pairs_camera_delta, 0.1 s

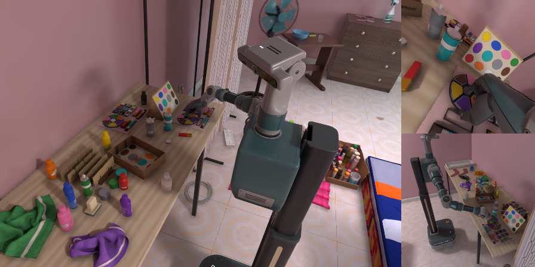R -45 -91 1678, -8 79 61, -93 -28 23, 24, tips 14 19 124, 15 73 126, 6 44 72, -10 41 61, -22 39 56. Base. Camera 988, 9 -79 -61

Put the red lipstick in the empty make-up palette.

position x=+0 y=-3 z=-3 grip=+1 thumb thumb_x=+0 thumb_y=+0 thumb_z=+0 index index_x=+0 index_y=+0 index_z=+0 middle middle_x=+0 middle_y=+0 middle_z=+2 ring ring_x=+0 ring_y=-2 ring_z=+4 little little_x=+1 little_y=+0 little_z=+1 | base forward=+0 left=+0 turn_left=+0.0
